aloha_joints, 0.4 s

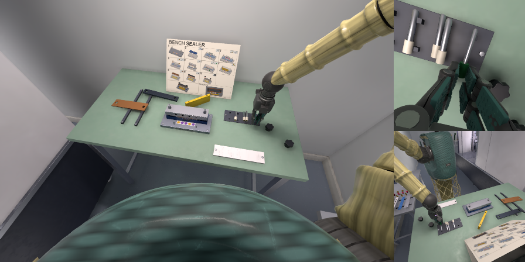R joints 134 31 8 114 -59 -31 51, 650 -344 54, 0 1 -100, -24 -97 -1, 13. Torso joints 715. Base. Head -3 54. Camera 124 -6 694, 59 -3 -81, -5 -100 0
[2.330, 0.533, 0.138, 1.996, -1.023, -0.542, 0.894, 0.12, 0.715, 0.000, 0.000, 0.000, -0.055, 0.940]

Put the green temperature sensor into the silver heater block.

[2.367, 0.413, 0.206, 2.078, -0.991, -0.524, 1.028, 0.08, 0.715, 0.000, 0.000, 0.000, -0.055, 0.940]
